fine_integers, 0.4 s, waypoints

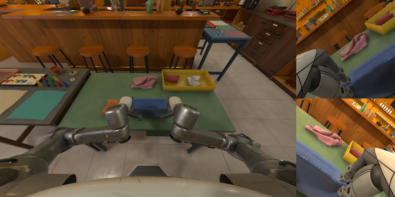R 471 -130 908, 21 0 -98, 98 0 21, 0, tips 17 41 135, 25 56 136, 7 56 136, -11 51 132. L 473 102 908, 22 0 -97, -97 0 -22, 0, tips 17 -41 136, 25 -55 136, 6 -54 136, -11 -51 132. Base. Head 0 50. Camera 131 0 1414, 64 0 -77, 0 -100 0
47136,-12961,90756,21067,21063,2261,0,1686,4085,13511,2547,5624,13635,657,5554,13617,-1142,5143,13151,47288,10242,90762,-21027,21051,-2408,0,1676,-4069,13588,2463,-5479,13590,647,-5440,13564,-1094,-5122,13155,0,0,0,-16,8715

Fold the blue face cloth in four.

50105,-12787,90824,22397,22302,-320,0,1966,6186,12749,2195,4233,13081,606,4875,13287,-1143,5215,13150,50189,10398,90789,-22303,22340,168,36,1967,-6406,12772,2184,-4230,13105,580,-4910,13247,-1095,-5118,13156,-35,-6,-1,-11,8715
